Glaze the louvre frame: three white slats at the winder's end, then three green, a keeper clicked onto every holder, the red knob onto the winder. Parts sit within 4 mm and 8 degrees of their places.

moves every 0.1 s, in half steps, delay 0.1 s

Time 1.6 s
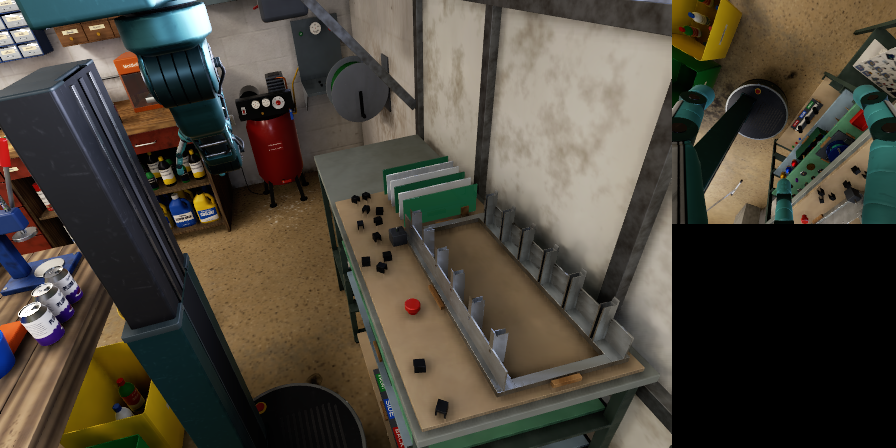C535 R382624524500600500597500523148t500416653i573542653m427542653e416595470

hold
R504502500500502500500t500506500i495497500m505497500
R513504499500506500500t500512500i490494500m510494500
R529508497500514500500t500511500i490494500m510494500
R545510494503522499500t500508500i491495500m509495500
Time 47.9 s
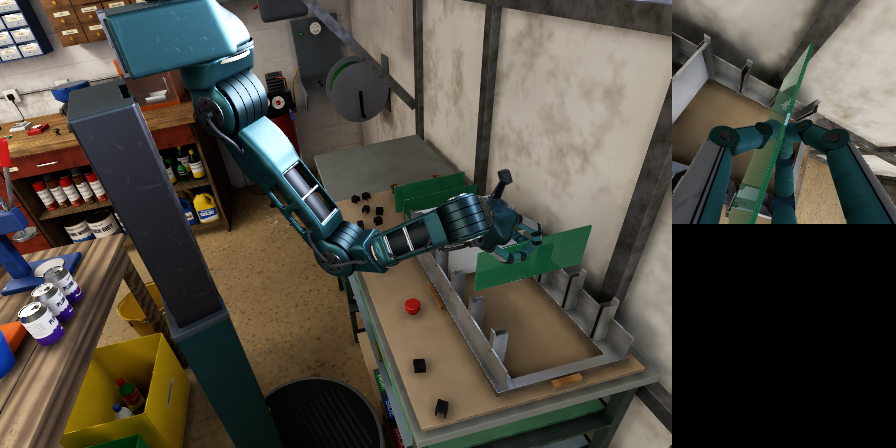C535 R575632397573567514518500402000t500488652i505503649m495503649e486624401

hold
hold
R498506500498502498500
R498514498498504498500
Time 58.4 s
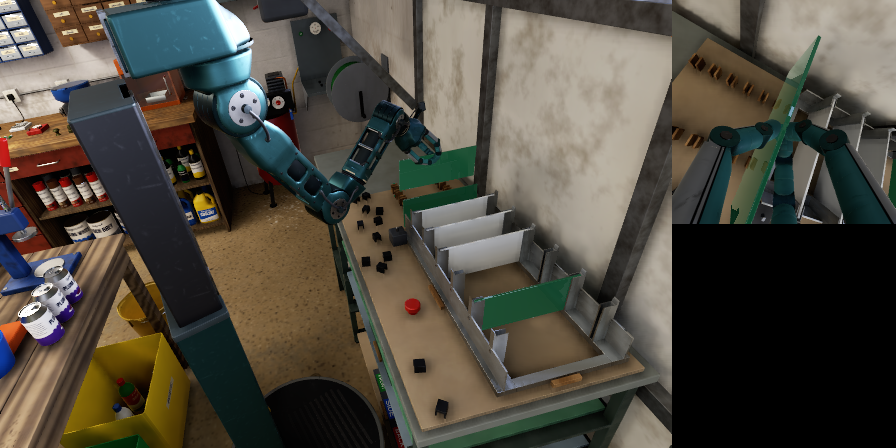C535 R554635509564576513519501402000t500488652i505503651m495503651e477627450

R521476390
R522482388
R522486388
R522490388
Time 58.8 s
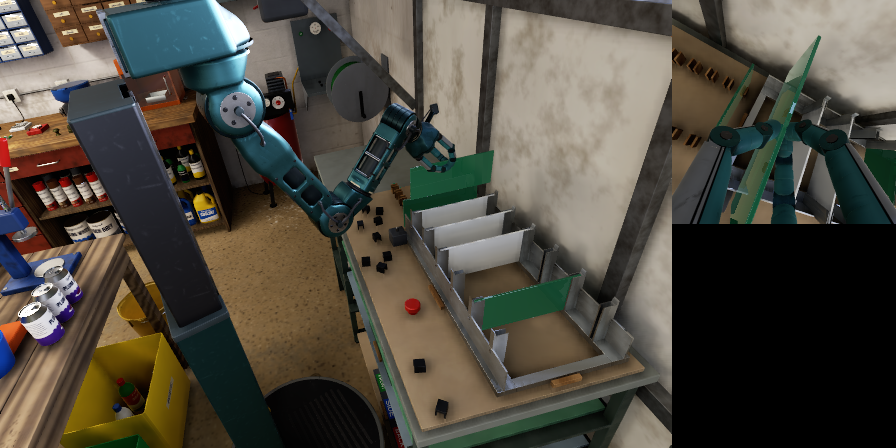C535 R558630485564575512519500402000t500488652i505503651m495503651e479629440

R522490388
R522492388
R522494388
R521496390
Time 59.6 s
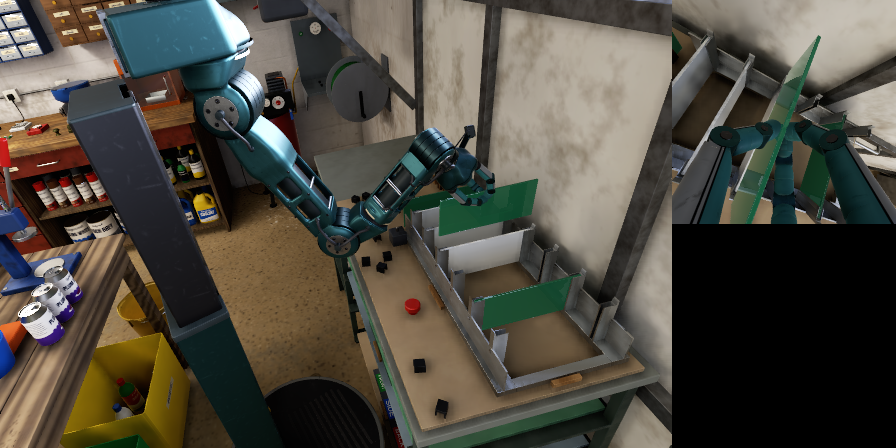C535 R568628438564575512519500402000t500488652i505503651m495503651e485628419

R516514418
R511514445
R506512471
R500508488
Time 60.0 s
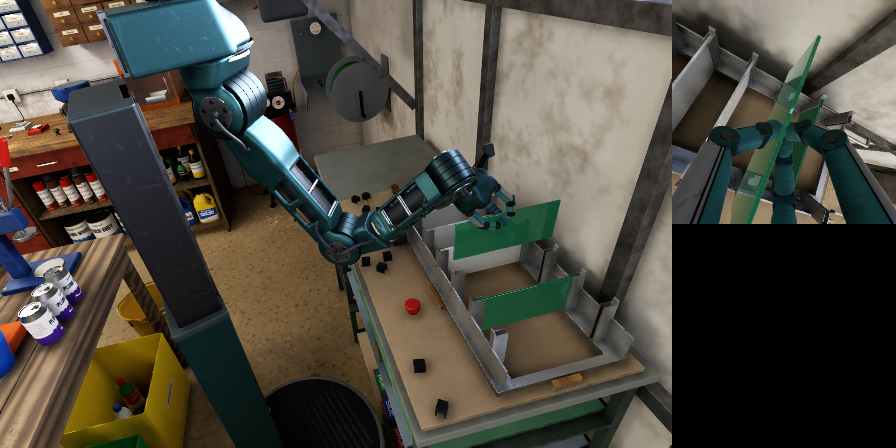C535 R571630420565575511518499402000t500488652i505503651m495503651e486626412

hold
hold
hold
R498504502498502498500
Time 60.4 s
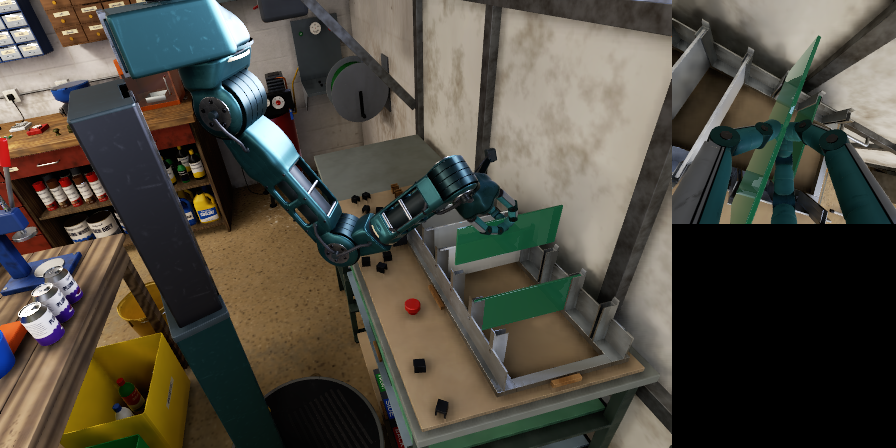C535 R571632418565576511518499402000t500488652i505503651m495503651e486626411

R498514500499502496500
R500522500
R500526500500500498500
R498530502
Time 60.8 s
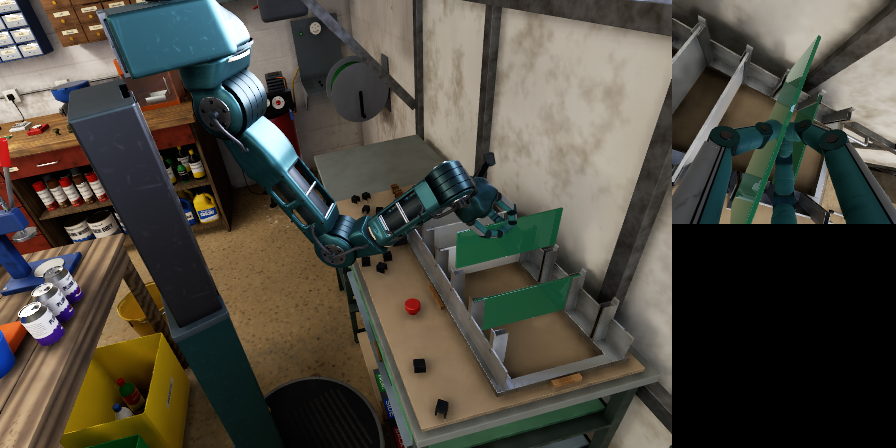C535 R572634418566575510517498401000t500488652i505503651m495503651e484627412

R498532500
R498542500
R498550500
R498560502
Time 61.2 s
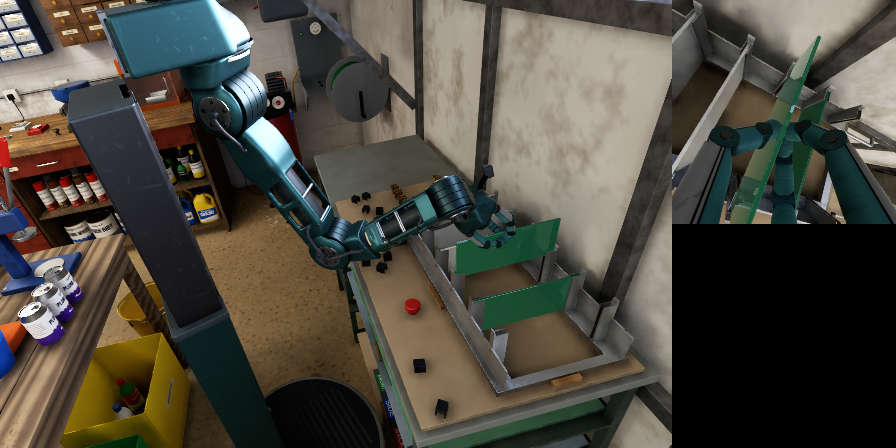C535 R572642418566574510517498401000t500488652i505503651m495503651e480629413

R498566502
R498564500
R498554500
R500538502
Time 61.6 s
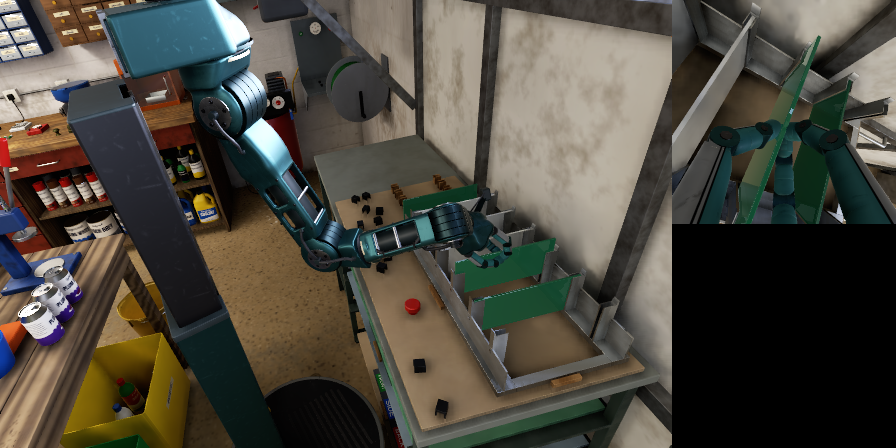C535 R571656418566574510517498401000t500488652i505503651m495503651e476631414

R500524502t500536473i462478458m538478458
R498512500t500514493i484491489m516491489
R498504500t500499500i500500501m500500501
Rt500499500i501500500m499500500
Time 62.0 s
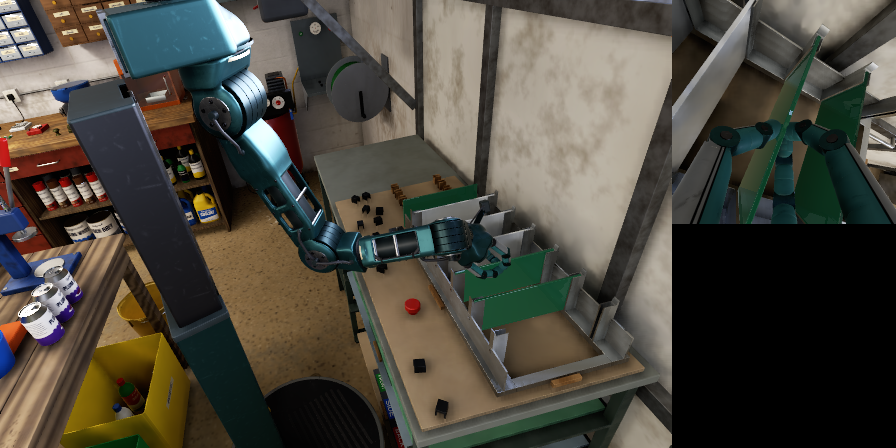C535 R572663418566574510517498401000t500488652i505503651m495503651e474632415

Rt500499499i501501499m499501499
Rt500499499i501501499m499501499
Rt500496499i506503499m494503499
Rt500493500i510506500m490506500
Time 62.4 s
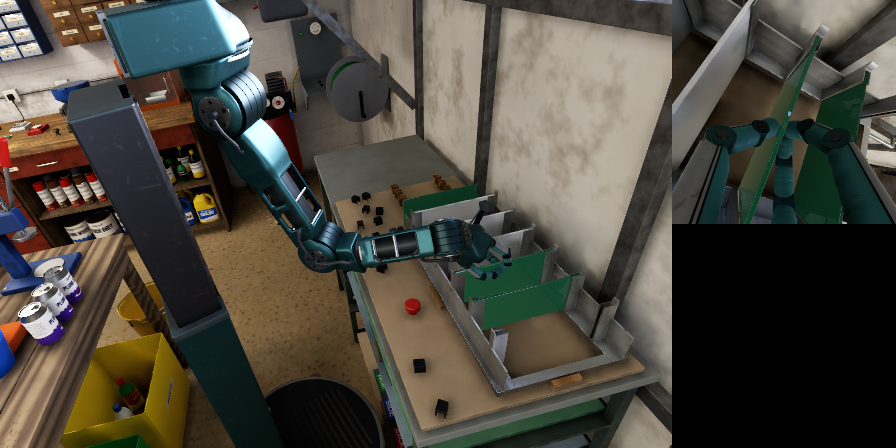C535 R572663418566574510517498401006t500484652i508504651m492505652e474632415

Rt500495500i510506501m489506500
Rt500499501i505503502m495503501
R498502500t500502500
hold
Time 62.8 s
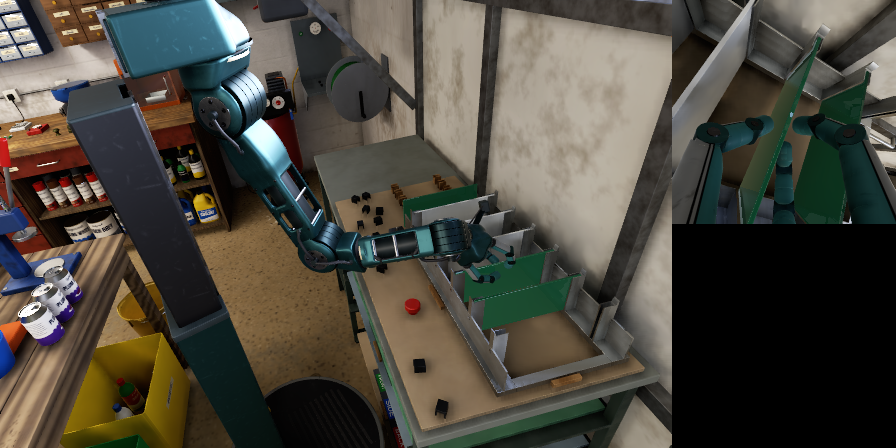C535 R571662419566574510517498401024t500479652i517510652m482510652e474632415

Rt500501500
hold
hold
R500490500
R500476500
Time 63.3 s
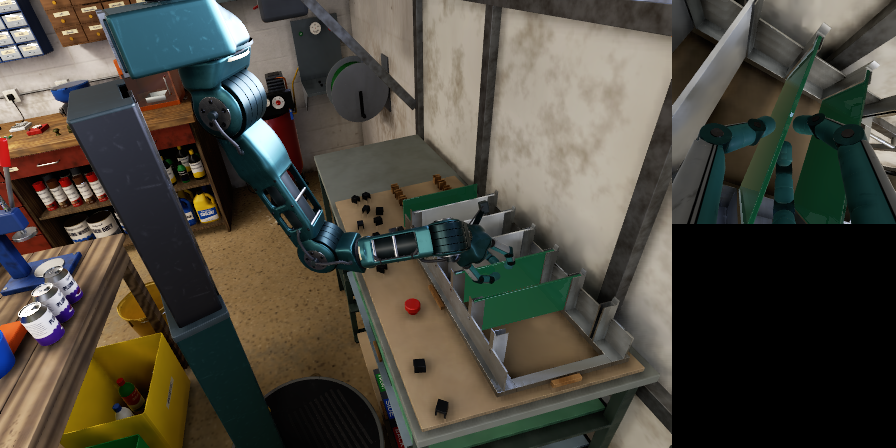C535 R571663418566574510517498401023t500481652i517510653m483510652e474632415

R502458500
R500444502
R498446512
R495458526
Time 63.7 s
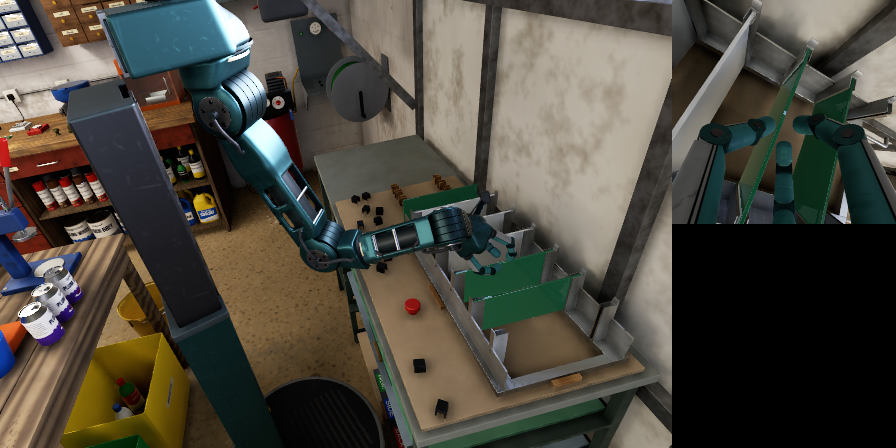C535 R571655419566574510517498401023t500481652i517510653m483510652e476631414

R490472553500500498500
R485484579
R481492598500498498500
R479496606503498496500
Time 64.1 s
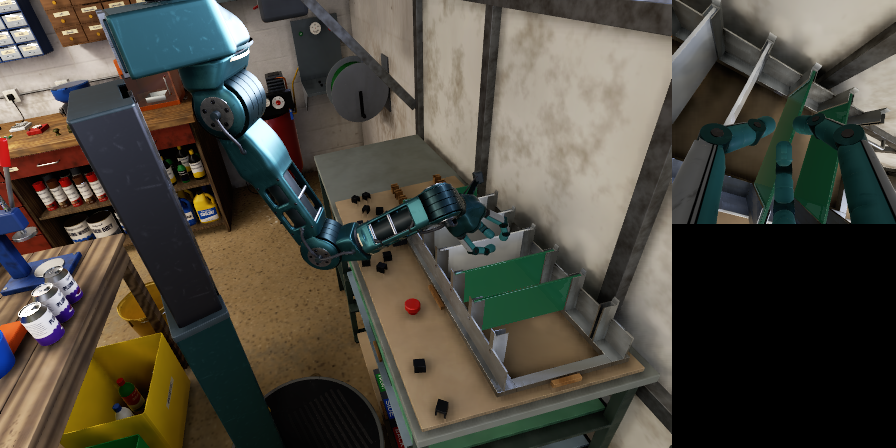C535 R569648429567574510517498401023t500481652i517510653m483510652e475632418

R477500608
R477502606
R477504606501498496500
R479504606
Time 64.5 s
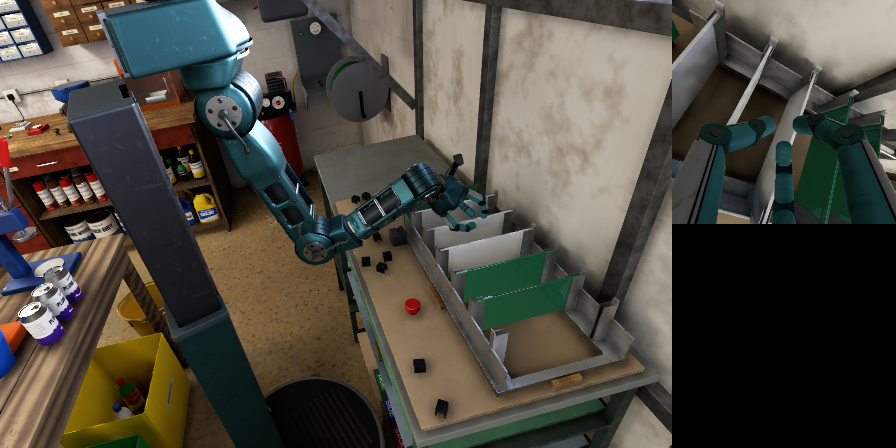C535 R565648452568573511517499402023t500481652i517510653m483510652e469634425

R477506608503498496500
R479506608
R479508606503498496500
R479510606
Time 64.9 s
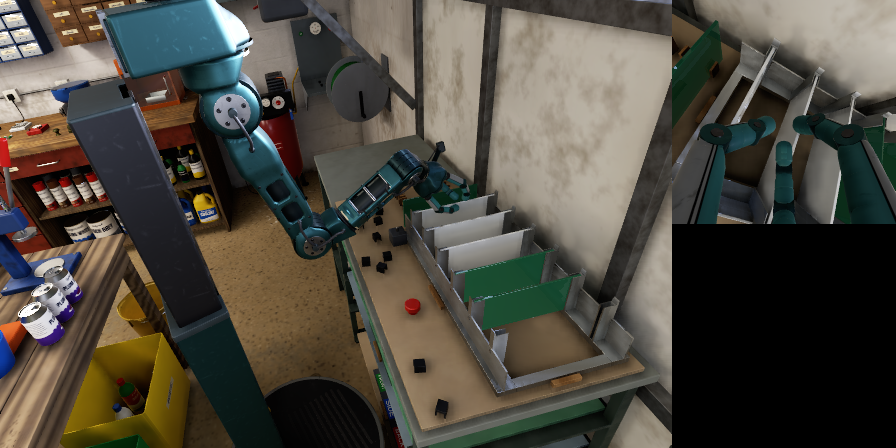C535 R561649472569571512518499402023t500481652i517510653m483510652e466635431

R477518606503500496500
R478522602
R481528588500498498500
R486528571500498498500
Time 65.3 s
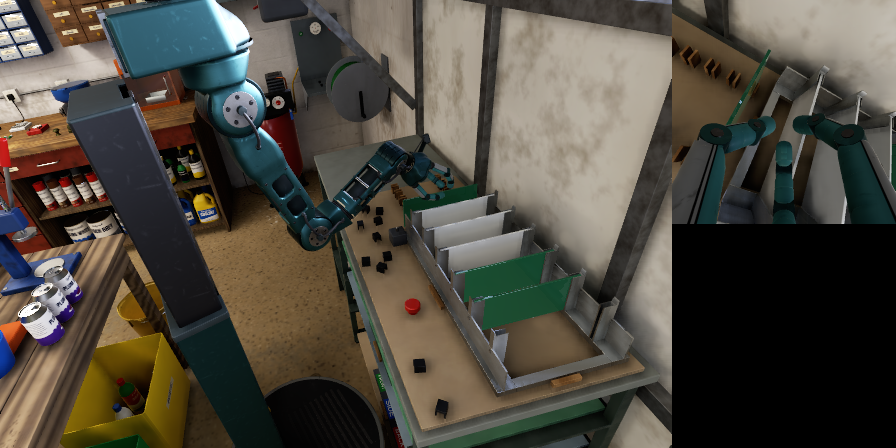C535 R556652497571569513518500402023t500481652i517510653m483510652e466634438

R491526545502498498500
R494522521
R497512506
hold
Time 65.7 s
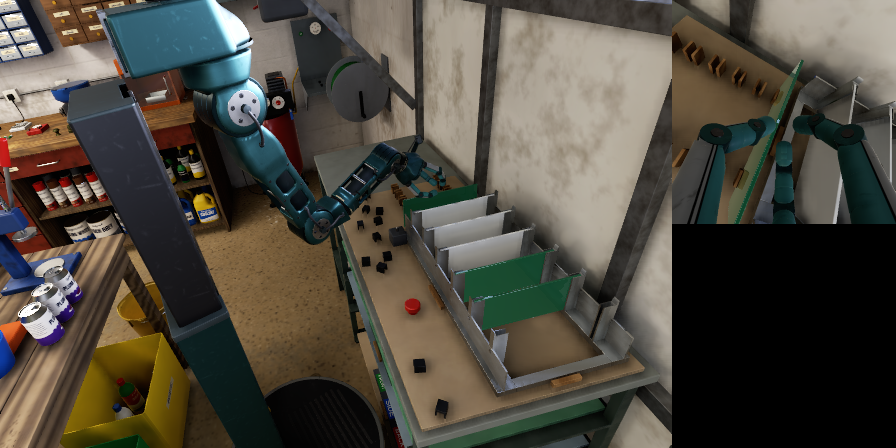C535 R554658508572568514519500402023t500481652i517510653m483510652e466633442

hold
hold
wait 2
R502500498
hold
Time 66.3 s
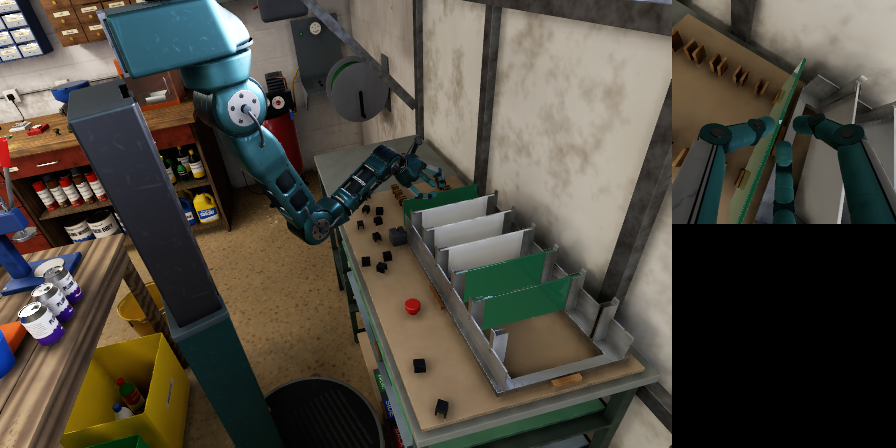C535 R553658508572568514519500402023t500481652i517510653m483510652e466633442

R502500500
hold
hold
R500504500
R498510500
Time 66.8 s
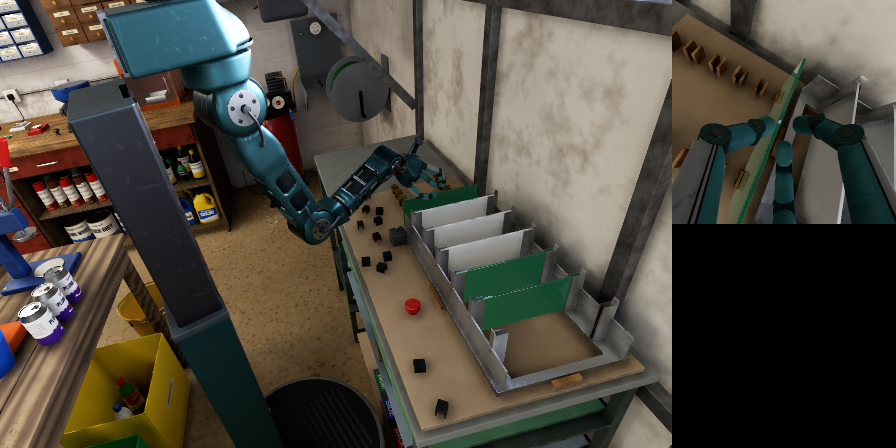C535 R554658508572568514519500402023t500481652i517510653m483510652e466633442

R498518500
R498522500
R498524500
R498522500t500503500i497498500m502499500
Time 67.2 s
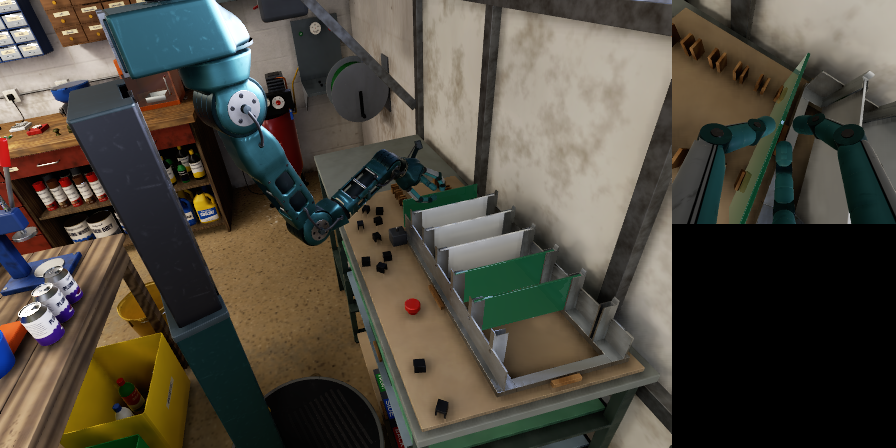C535 R553662508572568514519500402023t500481652i517510653m483510652e465634441

R500518500t500505500i495497500m504498500
R500512500t500505500i495497500
R500508500t500505500i495497500m504498500
R500506500t500505500i495497500m504498500
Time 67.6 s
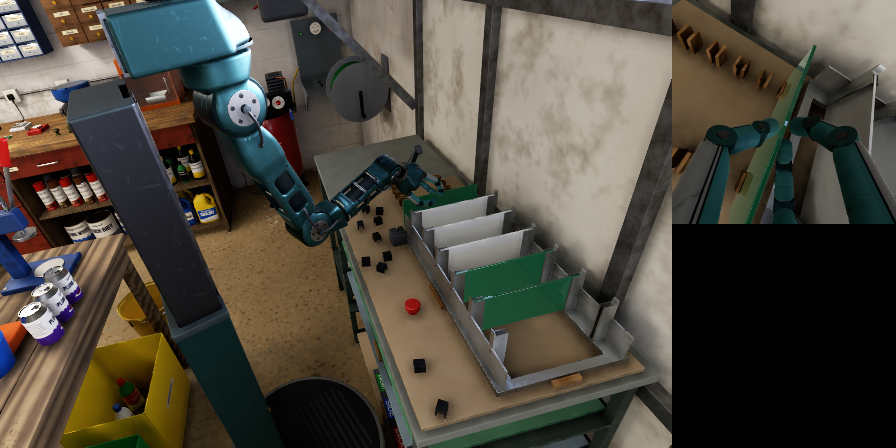C535 R553666508572568514519500402013t500486652i512507653m486508652e465634441

Rt500503500i495497499m504498500
Rt500499500i499500499m504498500
Rm505497500
hold
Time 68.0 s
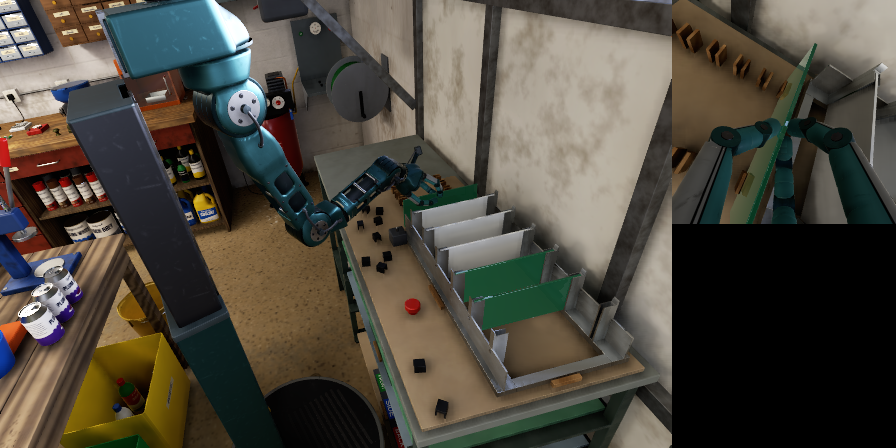C535 R553666508572568514519500402009t500486653i510506653m489506653e465634441

Rm505497499
Rt500510495i489494494m512493493
Rt500528483i469482474m532482472
Rt500541466i458476450m543475446
Rt500543460i458475442m544475437
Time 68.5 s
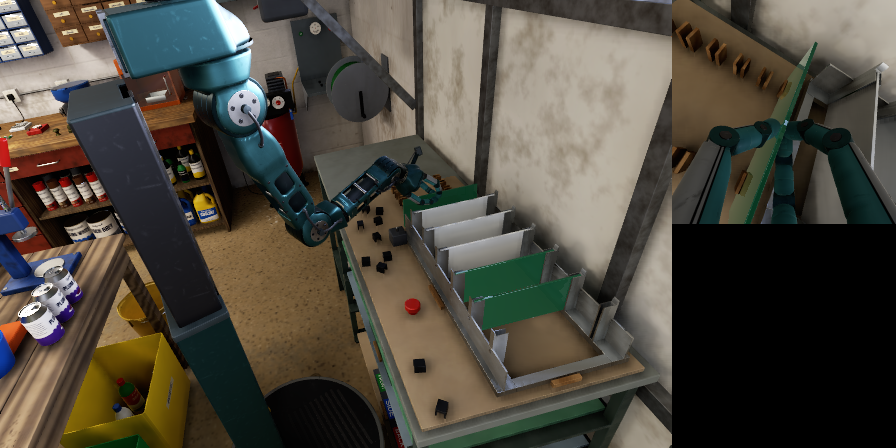C535 R553667508571569514519500402001t500487652i506503650m494503652e465634441

Rt500543461i458476443m543475438
hold
R500494502t500542462i458476444m543475439
hold
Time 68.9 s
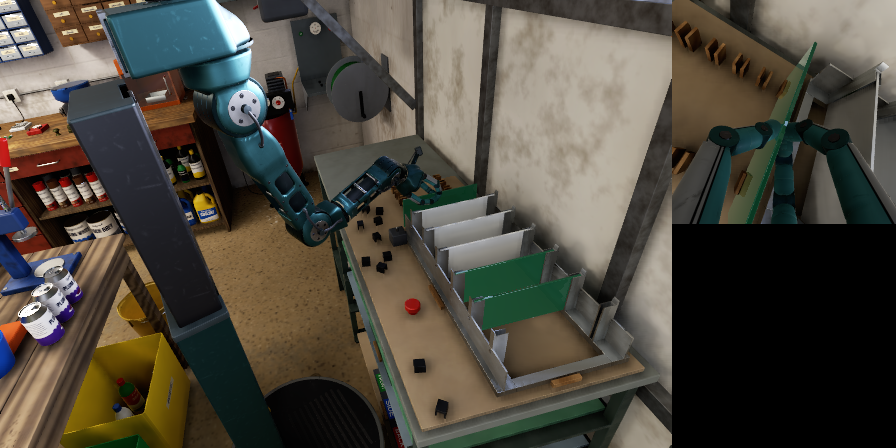C535 R553667508572569514519500402000t500488651i505503649m495503651e465634441

hold
R498498500
hold
R498494500
R498484500
R500468500
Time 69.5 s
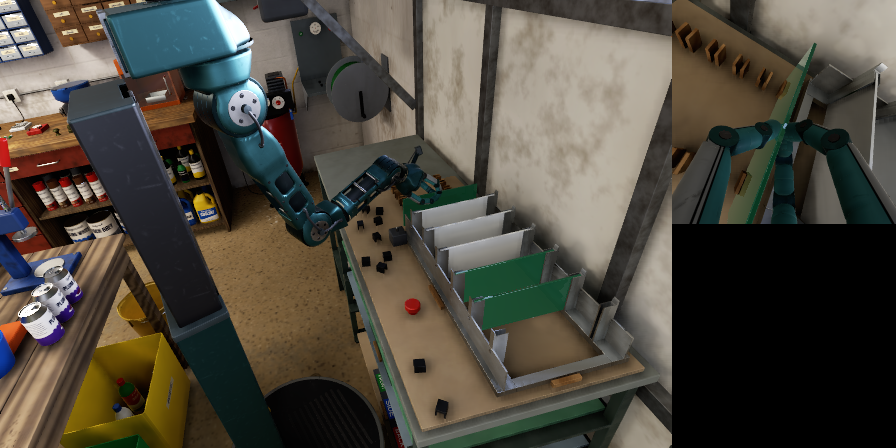C535 R553666508572569514519500402000t500488651i505503649m495503651e465634441

R500450500
R500432500
R498416500
R500408488t500542463
